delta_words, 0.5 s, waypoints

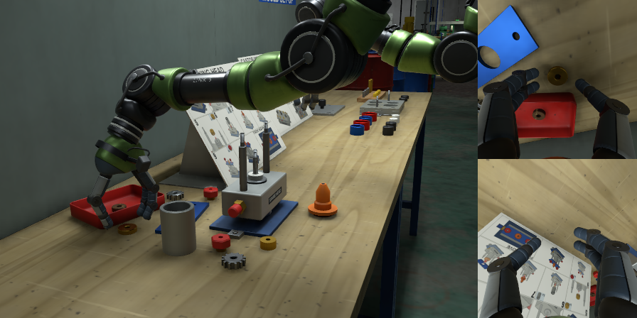R 161 191 1250, 0 100 0, 30 0 -95, 51, tips 0 -35 146, 12 33 147, -12 33 147. L -218 332 837, 1 100 1, -77 1 -64, 56, tips 0 37 145, 12 -36 147, -12 -36 147. Base. Camera 365, -1 26 96, 100 3 0

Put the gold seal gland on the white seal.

R right 0 open 1t500500500i500500500m500500500 L left 1 down 17 close 14t500492500i500509500m500507500 B500500500
